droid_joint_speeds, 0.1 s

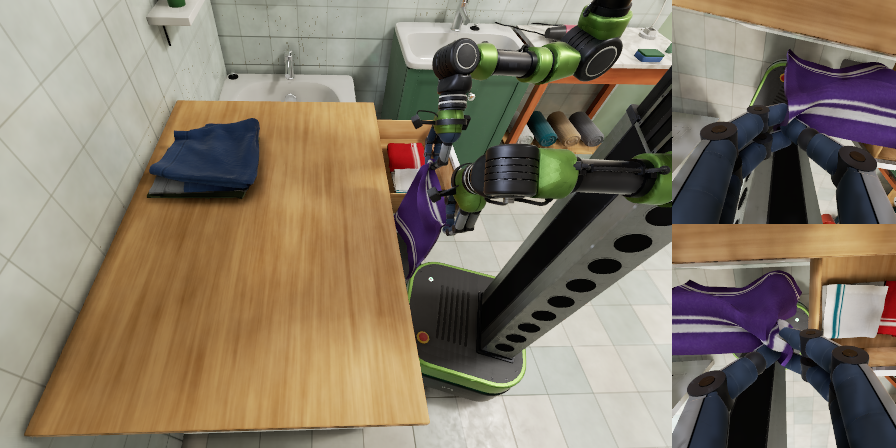R joints -31 -14 112 39 -89 101, 312 -5 990, 4 1 -100, 36 -93 0, 0, tips 0 -10 145, 12 4 146, -12 4 146. L joints 13 -37 126 40 -83 98, 251 190 988, 0 0 -100, 41 -91 0, 0, tips 0 6 144, 12 -3 146, -12 2 144. Torso joints 833. Base. Camera 380 705 1564, 15 -60 -78, -96 -28 3

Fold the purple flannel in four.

[0.02, 0.08, -0.27, 0.01, 0.09, -0.09, 1.00, 0.000, 0.000, 0.000, 0.000, 0.000, 0.000, 0.000, 0.000, 0.000, -0.02, 0.08, -0.24, 0.01, 0.14, -0.08, 1.00, 0.000, 0.000, 0.000, 0.000, 0.000, 0.000, 0.000, 0.000, 0.000, 0.000, 0.000, 0.000, 0.00]
